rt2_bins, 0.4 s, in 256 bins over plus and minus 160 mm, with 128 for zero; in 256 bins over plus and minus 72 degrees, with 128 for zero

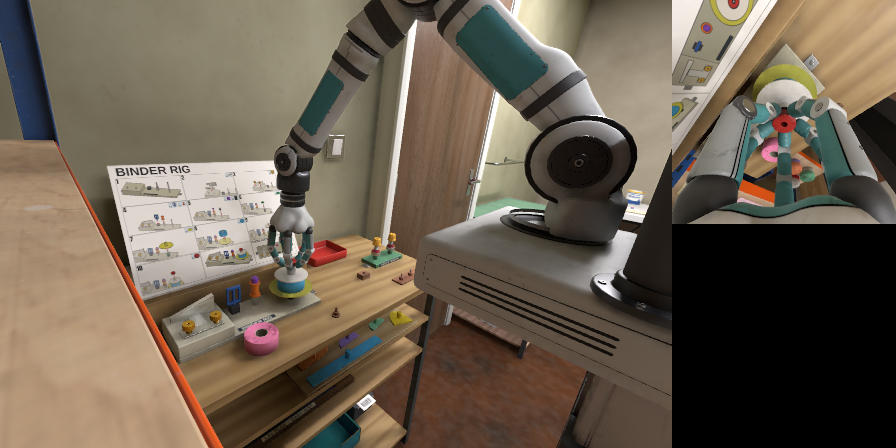R 548 144 118, 0 0 -100, -98 18 0, 23, tips 0 -20 146, 19 -6 146, 12 16 146, -11 16 147, -19 -6 146. Base. Camera -32 563 458, 68 -66 -31, -68 -73 7

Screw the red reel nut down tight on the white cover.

0 128 128 127 128 128 117 241 128 128 128 128 128 128 128 128 128 128 128 128 128 128 128 128 128 128
